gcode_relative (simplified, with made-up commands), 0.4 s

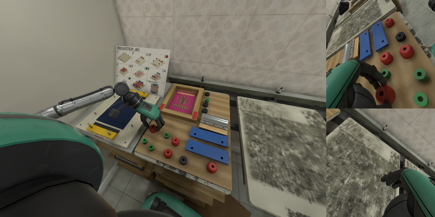R 448 -328 957, 1 -2 -100, 100 -1 1, 96, tips 15 -12 123, 21 106 124, 4 106 125, -13 107 122, -28 104 102. L 347 279 864, -1 -1 -100, -30 95 0, 30, tips 15 -24 124, 24 -70 125, 7 -70 125, -10 -40 60, -21 -40 55. Base. Head 30 38. Camera 120 71 1286, 60 38 -71, 49 -87 -5

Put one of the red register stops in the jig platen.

T2 G91 G1 X-11.1 Y52.0 Z40.9 A-0.1 B-0.3 C0.1 S16.0
T2 M100 (thumb) -0.1 -1.1 0.0
T2 M100 (ring) 0.0 -0.5 -1.4
T2 M100 (little) -0.6 -1.0 -2.8
